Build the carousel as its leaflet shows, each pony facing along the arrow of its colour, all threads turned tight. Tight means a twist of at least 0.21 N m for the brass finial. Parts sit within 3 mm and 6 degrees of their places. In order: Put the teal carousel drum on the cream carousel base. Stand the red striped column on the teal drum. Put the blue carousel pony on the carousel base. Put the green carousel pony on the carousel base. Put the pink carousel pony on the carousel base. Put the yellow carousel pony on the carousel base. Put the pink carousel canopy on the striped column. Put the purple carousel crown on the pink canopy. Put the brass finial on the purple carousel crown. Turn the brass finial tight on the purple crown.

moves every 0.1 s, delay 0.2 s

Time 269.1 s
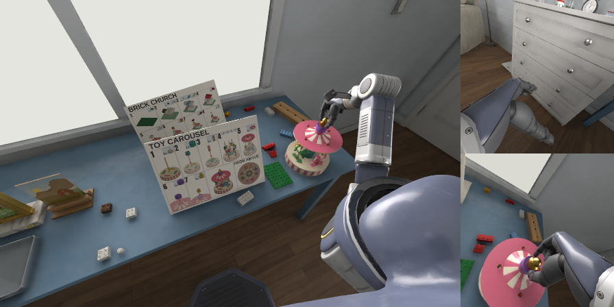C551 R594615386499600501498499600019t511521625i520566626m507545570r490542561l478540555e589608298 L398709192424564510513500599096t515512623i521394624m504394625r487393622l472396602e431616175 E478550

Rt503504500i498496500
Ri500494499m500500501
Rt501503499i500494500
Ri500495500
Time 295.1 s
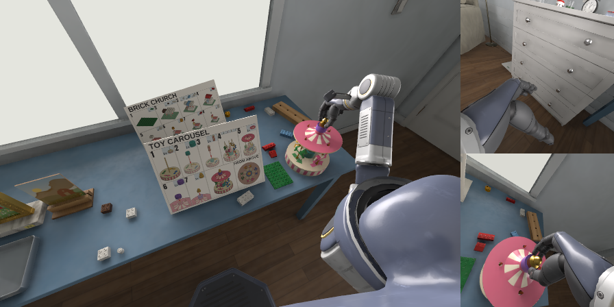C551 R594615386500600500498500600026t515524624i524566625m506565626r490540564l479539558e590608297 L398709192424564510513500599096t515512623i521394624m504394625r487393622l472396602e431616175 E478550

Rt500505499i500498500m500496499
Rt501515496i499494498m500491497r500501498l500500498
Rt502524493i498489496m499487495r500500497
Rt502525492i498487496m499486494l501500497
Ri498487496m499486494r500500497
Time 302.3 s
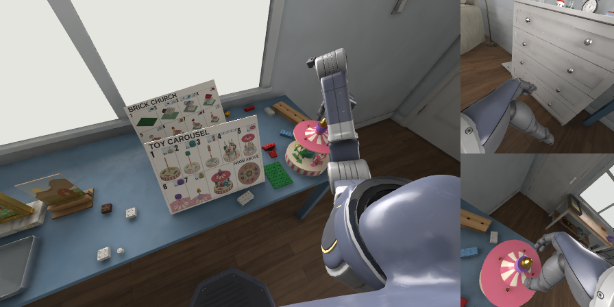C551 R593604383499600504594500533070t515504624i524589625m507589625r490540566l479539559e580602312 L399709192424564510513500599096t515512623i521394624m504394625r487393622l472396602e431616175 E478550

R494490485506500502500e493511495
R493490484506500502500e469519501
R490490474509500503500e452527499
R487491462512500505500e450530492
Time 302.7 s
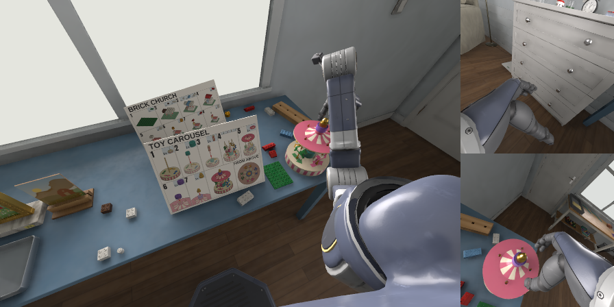C551 R591600377496599513594500533070t515504624i524590625m507589625r490540566l479539559e574608311 L398709192424564510513500599096t515512623i521394624m504394625r487393622l472396602e431616175 E478550

R487492458514501505500e457526487
R488494460514501504500e466520485
R490495466511500504500e475515486
R492496474508500503500e482510489
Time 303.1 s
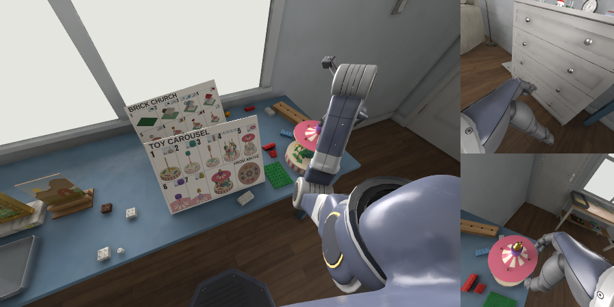C551 R585596361489594532595500533070t515504624i524590625m507589625r490540566l479539559e556619305 L399709192424565510513500599096t515512623i521394624m504394625r487393622l472396602e431616175 E478550

R495498485505500502500e489505494
hold
hold
hold
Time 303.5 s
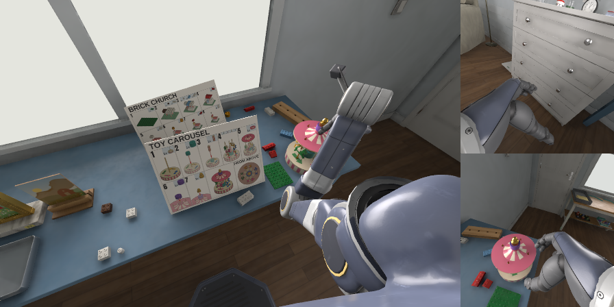C551 R583595355486590540595500533070t515504624i524590625m507589625r490540566l479539559e551622302 L399709193424565510513500599096t515512623i521394624m504394625r487393622l472396602e431616175 E478550

R500499499
hold
hold
hold
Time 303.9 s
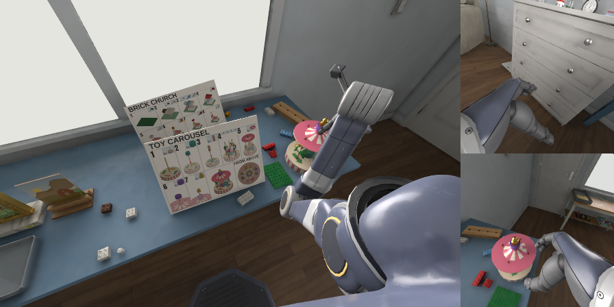C551 R583595355486591540595500533070t515504624i524590625m507589625r490540566l479539559e551622303 L399709192424565510513500599096t515512623i521394624m504394625r487393622l472396602e431616175 E478550

hold
hold
hold
hold
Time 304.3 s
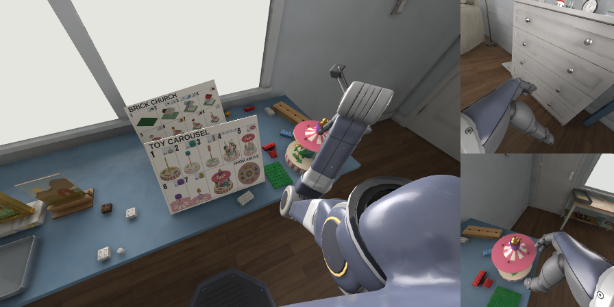C551 R583595355486591540595500533070t515504624i524590625m507589625r490540566l479539559e551622303 L399709192424565510513500599096t515512623i521394624m504394625r487393622l472396602e431616175 E478550

done
